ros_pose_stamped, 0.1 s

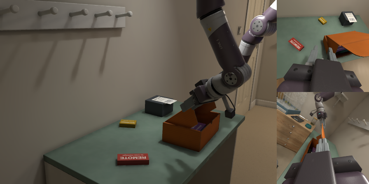R 399 -107 221, -5 100 -1, 67 4 74, 2. L 409 192 199, 72 -25 -65, -33 -94 -1, 35. Base. Camera 54 984 487, 56 -78 -27, -81 -59 2
right_pose: {position: {x: 0.3989, y: -0.1070, z: 0.2209}, orientation: {x: -0.242, y: -0.669, z: -0.648, w: 0.270}}
right_gripper: {position: 0.0017}
left_pose: {position: {x: 0.4093, y: 0.1923, z: 0.1990}, orientation: {x: 0.894, y: -0.155, z: 0.416, w: 0.066}}
left_gripper: {position: 0.0346}
base: {forward: 0.0000, left: 0.0000, turn_left: 0.000}

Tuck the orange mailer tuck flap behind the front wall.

right_pose: {position: {x: 0.3991, y: -0.1079, z: 0.2202}, orientation: {x: -0.242, y: -0.670, z: -0.648, w: 0.271}}
right_gripper: {position: 0.0000}
left_pose: {position: {x: 0.4600, y: 0.1799, z: 0.2113}, orientation: {x: 0.866, y: -0.282, z: 0.407, w: 0.064}}
base: {forward: 0.0001, left: 0.0001, turn_left: 0.001}
